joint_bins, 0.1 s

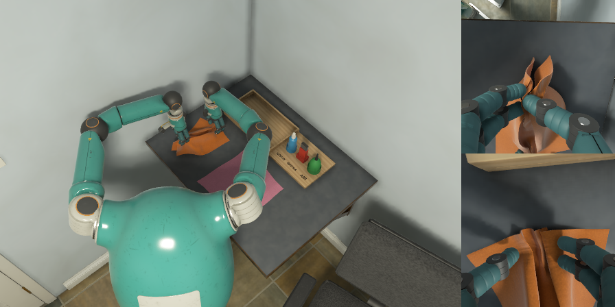R joints 88 39 -60 60 -104 88 5, 619 -169 30, 0 0 -100, -84 -54 0, 42, tips 0 -30 146, 12 29 147, -12 29 147. L joints 106 29 -78 76 -90 85 103, 523 -23 96, 0 0 -100, 83 55 0, 0, tips 0 -7 141, 12 -21 145, -12 -21 146. Torso joints 434. Base. Camera -540 -170 1550, 55 -3 -83, -8 -100 -2

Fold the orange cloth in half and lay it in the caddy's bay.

128 128 128 128 128 128 128 85 128 128 128 128 128 128 128 128 128 128 128 128 128 128 128 128 1 128 128 128 128 128 128 128 128 128 128 128 128 128
